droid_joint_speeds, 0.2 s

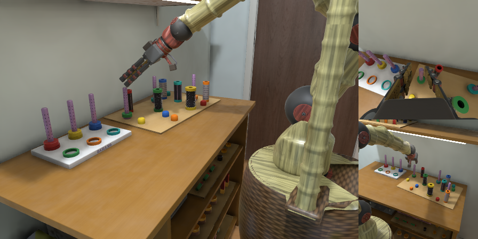R joints -1 -24 55 88 54 23 -68, 666 98 179, 68 33 -65, 43 -90 0, 38. Torso joints 19. Camera -101 790 390, 57 -74 -36, -80 -60 -1

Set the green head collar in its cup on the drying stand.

[0.00, 0.13, -0.06, -0.11, -0.05, 0.00, 0.07, 0.71, 0.000]
